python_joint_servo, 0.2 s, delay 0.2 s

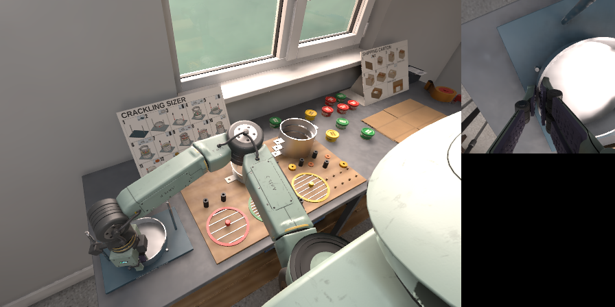R joints 14 104 -92 116 -79 83 31, 546 307 40, 2 -1 -100, 94 -34 2, 5. Torso joints 602. Base. Camera 180 211 736, 64 -35 -69, -48 -88 0
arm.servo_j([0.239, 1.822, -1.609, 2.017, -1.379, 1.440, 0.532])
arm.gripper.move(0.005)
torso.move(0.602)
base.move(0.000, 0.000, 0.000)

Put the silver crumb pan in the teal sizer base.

arm.servo_j([0.239, 1.821, -1.614, 2.022, -1.385, 1.437, 0.537])
arm.gripper.move(0.000)
